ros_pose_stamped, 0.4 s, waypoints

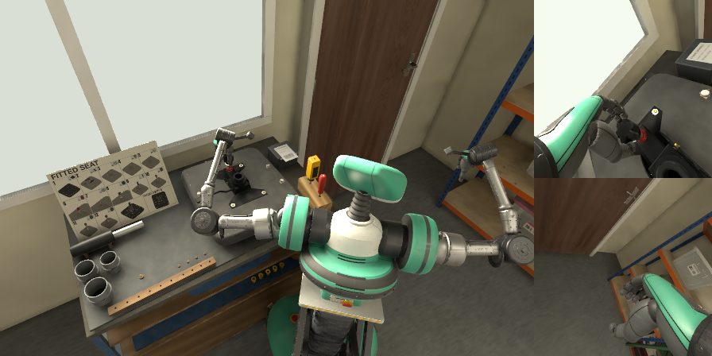R 497 -418 1006, 2 -14 -99, 99 -13 4, 55, tips 15 12 125, 21 82 126, 4 82 126, -13 83 122, -28 85 109. L 434 546 947, 0 0 -100, -90 -43 0, 44, tips 15 -17 124, 24 -76 126, 7 -75 125, -10 -43 56, -22 -42 51. Base. Camera -608 165 1914, 70 14 -71, 21 -98 2
right_pose: {position: {x: 0.4970, y: -0.4184, z: 1.0063}, orientation: {x: 0.752, y: 0.656, z: -0.038, w: 0.059}}
right_gripper: {position: 0.0553}
right_thumb: {thumb_x: 0.0149, thumb_y: 0.0119, thumb_z: 0.1246}
right_index: {index_x: 0.0209, index_y: 0.0823, index_z: 0.1256}
right_middle: {middle_x: 0.0038, middle_y: 0.0821, middle_z: 0.1257}
right_ring: {ring_x: -0.0125, ring_y: 0.0826, ring_z: 0.1216}
right_little: {little_x: -0.0277, little_y: 0.0847, little_z: 0.1094}
left_pose: {position: {x: 0.4343, y: 0.5460, z: 0.9472}, orientation: {x: -0.846, y: 0.533, z: 0.002, w: 0.001}}
left_gripper: {position: 0.0437}
left_thumb: {thumb_x: 0.0150, thumb_y: -0.0168, thumb_z: 0.1244}
left_index: {index_x: 0.0236, index_y: -0.0756, index_z: 0.1256}
left_middle: {middle_x: 0.0066, middle_y: -0.0755, middle_z: 0.1253}
left_ring: {ring_x: -0.0101, ring_y: -0.0429, ring_z: 0.0559}
left_little: {little_x: -0.0219, little_y: -0.0419, little_z: 0.0511}
base: {forward: 0.0000, left: 0.0000, turn_left: 0.000}

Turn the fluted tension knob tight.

right_pose: {position: {x: 0.4972, y: -0.4185, z: 1.0062}, orientation: {x: 0.752, y: 0.656, z: -0.038, w: 0.059}}
right_gripper: {position: 0.0556}
right_thumb: {thumb_x: 0.0150, thumb_y: 0.0117, thumb_z: 0.1246}
right_index: {index_x: 0.0208, index_y: 0.0825, index_z: 0.1256}
right_middle: {middle_x: 0.0038, middle_y: 0.0823, middle_z: 0.1257}
right_ring: {ring_x: -0.0125, ring_y: 0.0828, ring_z: 0.1216}
right_little: {little_x: -0.0276, little_y: 0.0847, little_z: 0.1094}
left_pose: {position: {x: 0.4421, y: 0.5506, z: 0.9518}, orientation: {x: -0.846, y: 0.533, z: 0.001, w: 0.005}}
left_gripper: {position: 0.0457}
left_thumb: {thumb_x: 0.0152, thumb_y: -0.0163, thumb_z: 0.1244}
left_index: {index_x: 0.0236, index_y: -0.0768, index_z: 0.1256}
left_middle: {middle_x: 0.0066, middle_y: -0.0768, middle_z: 0.1253}
left_ring: {ring_x: -0.0100, ring_y: -0.0404, ring_z: 0.0636}
left_little: {little_x: -0.0207, little_y: -0.0395, little_z: 0.0574}
base: {forward: 0.0001, left: 0.0000, turn_left: 0.000}
